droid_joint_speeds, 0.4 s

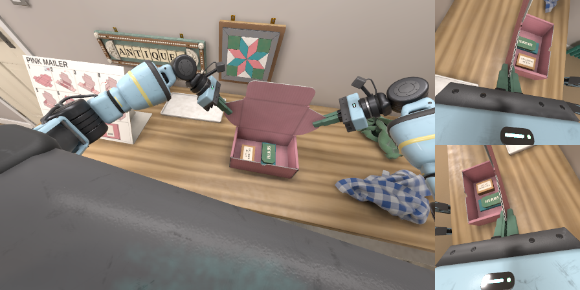R joints 75 26 -40 58 92 -88 -73, 607 -179 160, -1 71 -70, 100 1 0, 2. L joints 76 37 -59 82 96 -65 -47, 574 127 158, 14 -69 -72, -98 -19 0, 2. Torso joints 484. Base. Head 18 54. Camera 127 23 576, 56 18 -81, 31 -95 0

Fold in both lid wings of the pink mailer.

[-0.53, 0.47, 0.04, 1.26, -0.43, 0.84, 1.38, 1.00, -0.27, 0.24, -0.01, 0.91, -1.26, 0.44, 1.78, 1.00, 0.000, 0.000, 0.000, 0.000, 0.00, 0.00]
